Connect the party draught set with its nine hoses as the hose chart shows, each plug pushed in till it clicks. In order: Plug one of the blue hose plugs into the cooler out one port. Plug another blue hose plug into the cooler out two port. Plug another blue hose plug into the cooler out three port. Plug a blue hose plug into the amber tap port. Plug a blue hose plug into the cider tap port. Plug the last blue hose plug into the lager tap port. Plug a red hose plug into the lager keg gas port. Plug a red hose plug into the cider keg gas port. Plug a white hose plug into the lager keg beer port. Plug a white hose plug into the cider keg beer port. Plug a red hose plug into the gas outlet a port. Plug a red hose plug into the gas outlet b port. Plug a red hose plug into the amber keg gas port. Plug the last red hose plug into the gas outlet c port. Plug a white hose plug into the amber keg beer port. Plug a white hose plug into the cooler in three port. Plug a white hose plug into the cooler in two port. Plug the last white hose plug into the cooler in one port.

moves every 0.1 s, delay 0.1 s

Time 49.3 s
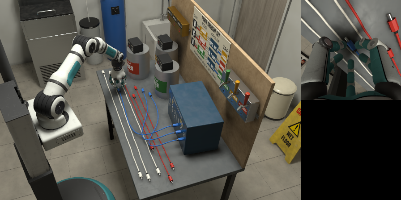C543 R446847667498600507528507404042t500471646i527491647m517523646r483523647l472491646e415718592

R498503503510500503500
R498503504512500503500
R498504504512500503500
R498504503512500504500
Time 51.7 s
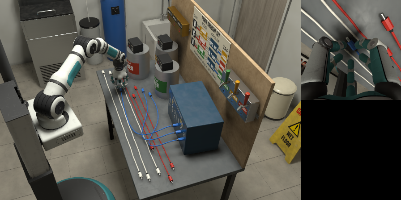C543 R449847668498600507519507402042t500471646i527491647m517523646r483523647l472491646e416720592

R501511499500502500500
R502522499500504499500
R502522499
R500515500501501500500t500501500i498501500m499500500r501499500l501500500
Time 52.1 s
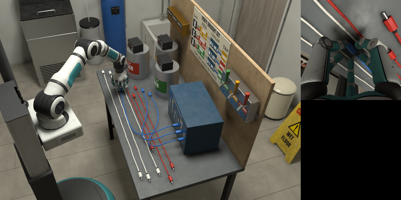C543 R450853668499600507515507401042t500471646i527491647m517523646r483523647l472491646e416724593

R499511500t500504500i495502500m497497500r503496500l504501500
R499507501
R499503500501500500500t500499500m498497500l505501500
R499501498503500501500t500501500i498500499m500499500r501498499l502500500
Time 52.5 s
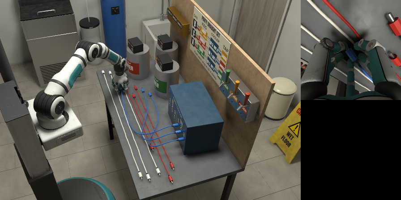C543 R450857669499600508515508401035t500474646i523493647m515521646r485520647l475492647e417728594

R499500497509500502500i498500499
R499498496515500503500r501499499
R500496495517500503500m499500500
R501496495516500502500m499500500
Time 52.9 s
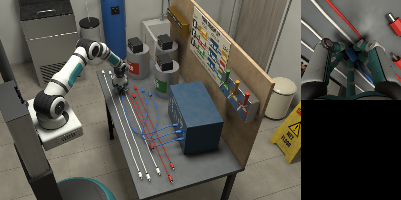C543 R449857669496597523514524404034t500474646i522493646m516520646r486519646l477492647e418723592

R500497496513500502500
R500497497511500502500
R500497497510500502500
R501497497509500501500
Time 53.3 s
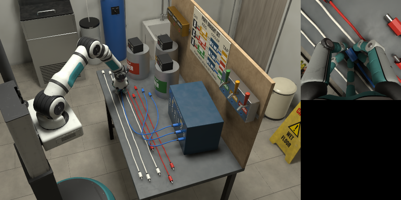C543 R449856668494591541513542410034t500475646i521493646m515521646r486519646l477492647e421719588

R500497496509500501500
R500497496509500502500
R500497497509499502500
R500497497509500501500
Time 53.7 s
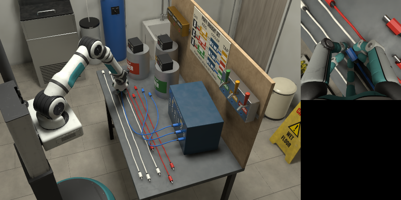C543 R449855667492585553512553416034t500475646i521493646m515521646r486519646l477492647e424717586

R500497497511500502500
R500497496515500502500
R501496495518500502500
R501495495519500502500
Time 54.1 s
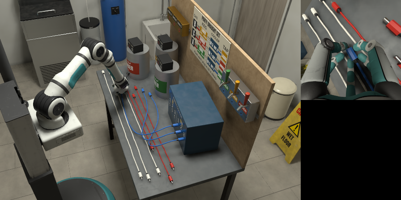C543 R450854667490573568510568428034t500475646i521493646m515521646r486519646l477492647e427718585

R501496496514500502500
R500498497507500501500
hold
hold
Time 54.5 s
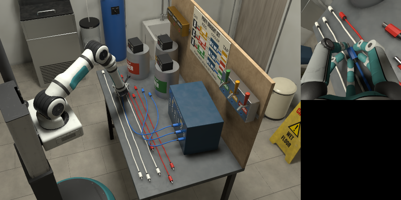C543 R450853666489561579509580440034t500475646i521493646m515521646r486519646l477492647e431722583

R500499499
Rt500507497i490503496m494491495r507492495l509503495
R500498499t500516492i478507487m486481487r514481487l522508487
Rt500524486i468510477m479472477r520473477l532511477
R499497499t500517489i476508482m482479482r518479481l523508483
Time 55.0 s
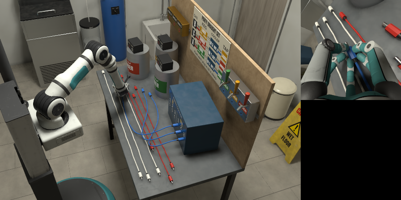C543 R450853666489561579509580440021t500481643i514495643m513514643r488513643l485495642e431722583

R499495499t500516489i472510476m480478478r522477476l525509479
R500493499t500516489i471511475m479478477r523477475l527510478
R501486498i471511474r524477474l527510477
R502476496500501500500t500516489
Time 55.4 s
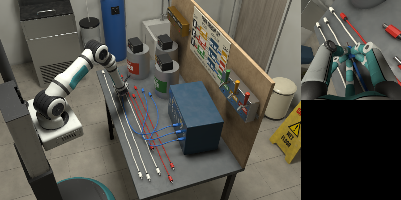C543 R450851666489561579509580440014t500486641i512495642m512511642r488510642l487495641e431721583

R507468490500503501500
R516464480500505501500
R524464470499507501500m478478477
R529467464499510502500r525478474
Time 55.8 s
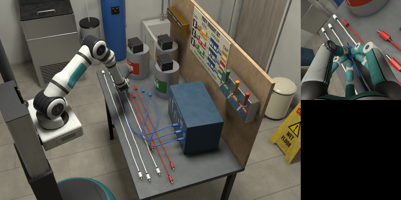C543 R454839662492561579506580440014t500486641i512495642m512511642r488510642l488496641e430710577

R532470461499511502500l527510476
R534471460499511502500m478479477
R534472459499511502500t500515490
R534474459499512502500i470511473
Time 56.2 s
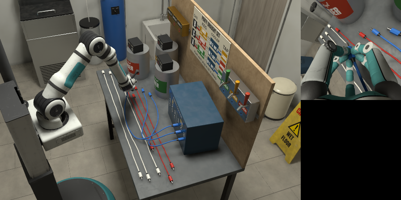C543 R468826645503562579494579439014t500486641i512495642m512511642r488510642l488496641e431697564

R534475459499512502500r526478473
R534474459499512501500m477479476
R534474459500513501500
R534474459501513500500t500514490
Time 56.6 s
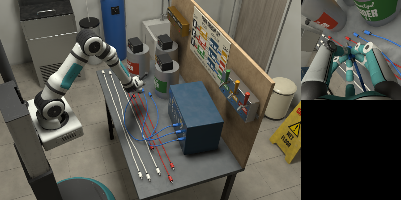C543 R483815627515563576480578440014t500486641i512496642m512511642r488510642l488496641e431687551

R534475458500512500500
R534474459500512500500t500514491r527478473
R534475459501513499500
R534476458501513499500r527478472l528509475
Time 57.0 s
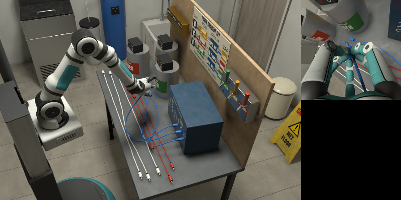C543 R499804609529562573469578446014t500486641i512496642m512511642r488510642l488496641e428681539

R535477458501512499500m476479476
R535478458501512499500
R535479458501513499500i470511472r528478471
R536481457500512499500t500513491
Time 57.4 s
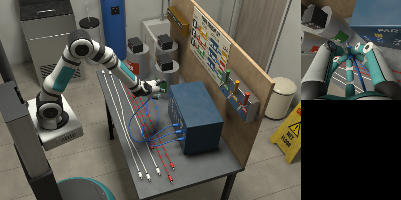C543 R514794591543560567461579454014t500486641i512496642m512511642r488510642l488496641e425677530

R536481457500512498500
R536482457501512498500
R536484457501512499500m475479475
R536486456501511499500t500513492
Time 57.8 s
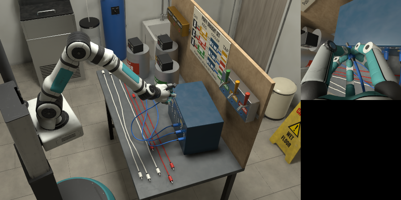C543 R531786572556559559455581463014t500486641i512495642m512511642r488511642l488496641e425676524

R536486456501511498500
R536486456500511497500r529479470
R536486457500511497500
R537486457501511497500
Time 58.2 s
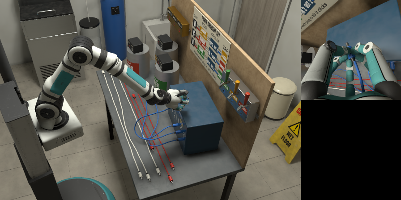C543 R547780552566557550451582471014t500486641i512496642m512511642r489511642l488496641e429678519

R537486457501510497500t500512492
R536486456501509497500
R536486457500509496500
R538486458500509496500m474479475
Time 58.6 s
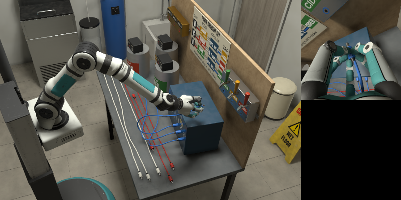C543 R564774533575553540450585480014t500486641i512496642m512511642r489511642l488496641e434682513

R539487461500508495500r529478470
R539488464500507494500
R537489471500506494500r530478469
R535491481500504495500t500511493i470512471
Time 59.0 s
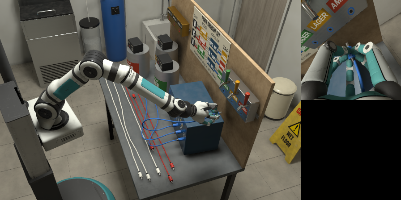C543 R582769515582548531454588486014t500486641i512496642m512511642r489511642l488496641e442689508

R531494492500502495500
R525497501500501495500
R516498505500500497500m473480474
R506498503
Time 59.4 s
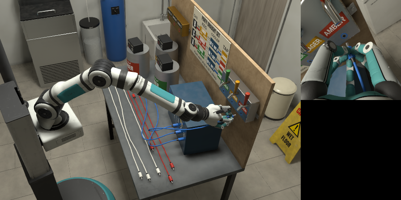C543 R596767510586542528460591488014t500486641i512496642m512511642r489511642l488496641e450698506

R500497501500500499500l528508475
Rr530479469
hold
Rt500510494
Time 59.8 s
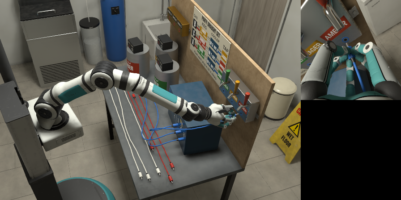C543 R598766510587541528461591488014t500486641i512496642m511511642r489511642l488496641e451700507

Rr531479468
hold
hold
hold
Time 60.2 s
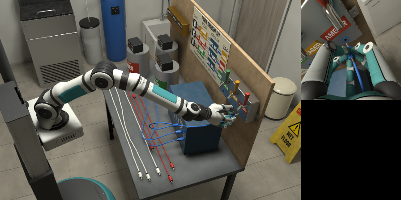C543 R598766510587541528461591488014t500486641i513496642m511511642r489511642l488495641e451700507

hold
hold
Rl527509475
hold
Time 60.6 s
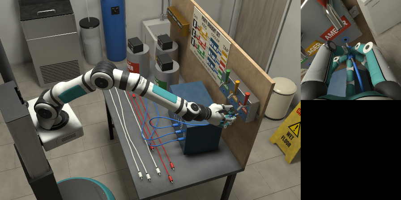C543 R598766510587541528461591488014t500486641i513496642m511511642r489511642l488495641e451700507

Rm472480474
hold
Rt500509495
Rr531479469
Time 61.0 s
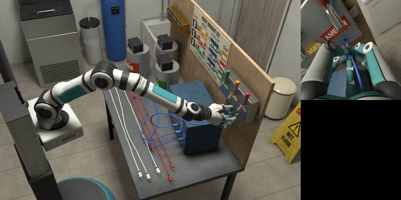C543 R598766510587541528461591488014t500486641i512496642m511511642r489511642l488496641e451700507

hold
Rr531479468
hold
hold
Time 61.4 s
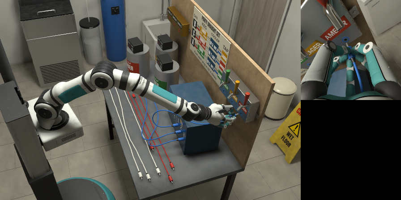C543 R598766510587541528461591488014t500486642i512496642m511511642r489511642l488496641e451700507

Rm472480473
hold
hold
R500498502499500503500
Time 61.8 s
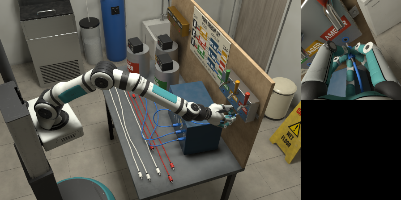C543 R598766510587541528461591488014t500486642i512496642m511511642r489511642l488496641e451700507

R501496502498500505500i469512470
R502496502497500506500
R502496502497500507500t500508495r532479468
R501496503498500507500m471480473
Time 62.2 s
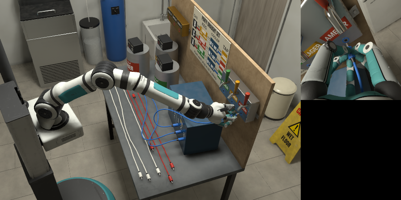C543 R599766511584547527455588485014t500486642i512496642m511511642r489511642l488496641e452701507

R501496502498500506500
R502497501r532480468
R504498501
R505499502t500508496
